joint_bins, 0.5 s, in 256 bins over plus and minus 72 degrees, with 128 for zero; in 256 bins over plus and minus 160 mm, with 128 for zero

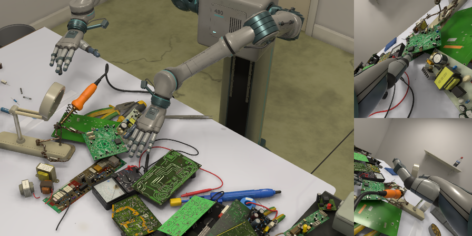R joints 161 24 -10 98 77 -27 -91, 647 -305 920, 39 21 -90, 88 20 43, 62, tips 105 63 57, 26 135 98, 4 143 104, -13 91 119, -33 112 90. L joints 119 3 43 81 -82 -47 98, 647 -33 732, 4 -3 -100, -100 -1 -4, 26, tips 55 -104 74, 26 -140 93, 5 -150 97, -17 -141 92, -40 -121 81. Torso joints 606. Camera 1814 751 2033, -66 -38 -65, -50 86 1

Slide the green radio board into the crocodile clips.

131 133 133 130 119 136 130 173 130 127 126 128 128 128 128 128 128 128 128 128 128 128 128 124 130 130 122 126 130 113 72 128 128 128 128 127 127 128 128 128 128 128 128 128 128 128 128
